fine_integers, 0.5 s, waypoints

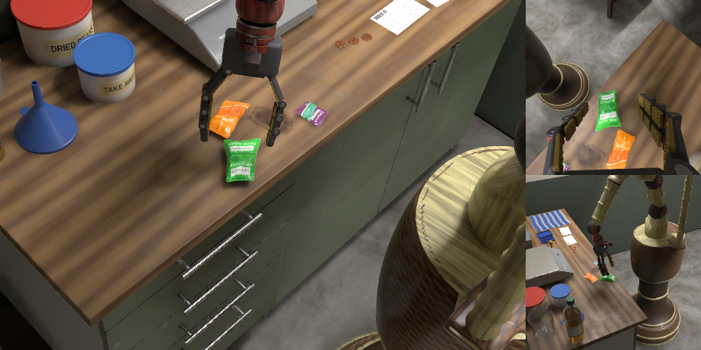R 479 165 98, -17 33 -93, 73 68 10, 100. Camera -90 768 1032, 40 -48 -78, -71 -70 6
47868,16459,9833,-11015,-26037,-3446,10003

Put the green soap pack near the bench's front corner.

47443,14175,8369,-9822,-26487,-2953,10002
